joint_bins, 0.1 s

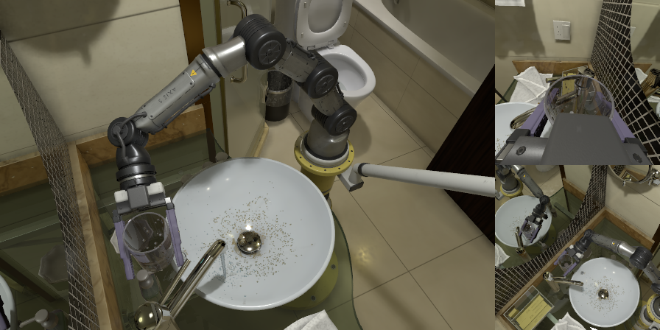R joints -4 30 10 77 -110 -68 69, 533 249 1086, 12 88 -45, 99 -14 0, 73. Camera 487 531 1670, -25 -56 -79, -91 41 0

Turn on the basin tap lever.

134 122 133 138 131 130 118 213
